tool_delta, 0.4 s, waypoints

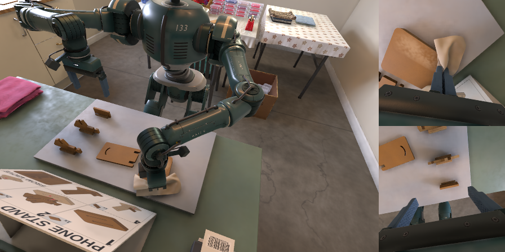R -318 418 548, 0 100 0, -96 0 29, 110. L -55 554 265, 0 100 1, 21 1 -98, 2. Base. Camera 1418, 6 73 68, 100 -9 0

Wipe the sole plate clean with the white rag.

R501500500500500500500 L536447505500501500503 B500500500
